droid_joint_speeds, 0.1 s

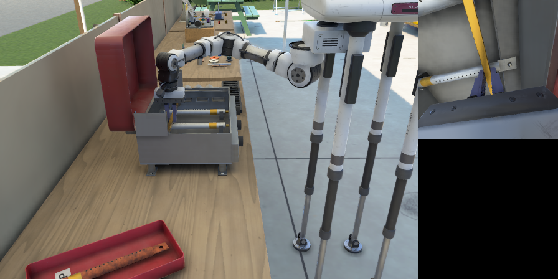R joints 37 102 -89 96 -78 89 -31, 761 107 117, 0 1 -100, 100 0 0, 13. Torso joints 583. Base. Camera 553 1380 674, 4 -89 -45, -100 -3 -3

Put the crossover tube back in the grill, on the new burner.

[0.00, 0.00, 0.00, 0.00, 0.00, 0.00, 0.00, 1.00, 0.000, 0.000, 0.000, 0.00]
